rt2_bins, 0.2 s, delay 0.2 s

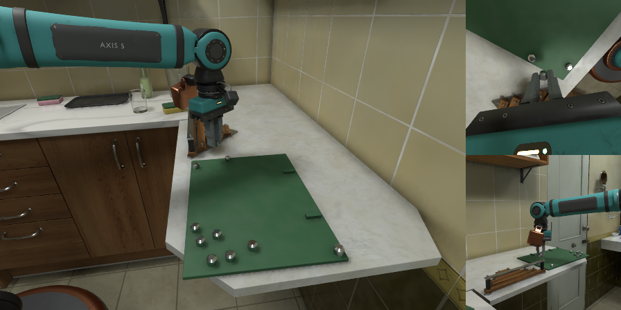R 687 -39 982, 0 0 -100, -95 -31 0, 16. Camera 424 -580 1270, 44 75 -49, 85 -52 -3

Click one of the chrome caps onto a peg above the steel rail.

0 136 163 130 128 128 128 255
